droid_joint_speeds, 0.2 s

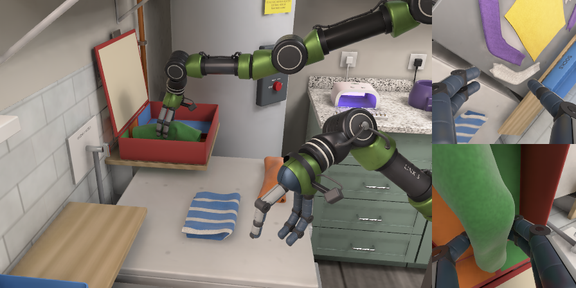R joints 4 59 28 -18 -75 -84, 820 -251 123, 25 36 -90, -1 93 38, 25, tips 0 -40 145, 12 1 146, -12 3 147. L joints -1 -13 139 -41 -69 -145, 463 324 194, 36 31 -88, 68 56 47, 69, tips 0 43 145, 12 -42 147, -12 -43 147. Torso joints 670. Base. Camera 501 887 628, 11 -90 -42, -99 -13 1

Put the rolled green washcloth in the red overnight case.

[-0.01, -0.04, 0.06, 0.00, -0.01, 0.01, 0.92, 0.000, 0.000, 0.000, 0.000, 0.000, 0.000, 0.000, 0.000, 0.000, 0.00, 0.00, 0.00, 0.00, 0.00, 0.00, 0.45, 0.000, 0.000, 0.000, 0.000, 0.000, 0.000, 0.000, 0.000, 0.000, 0.000, 0.000, 0.000, 0.00]
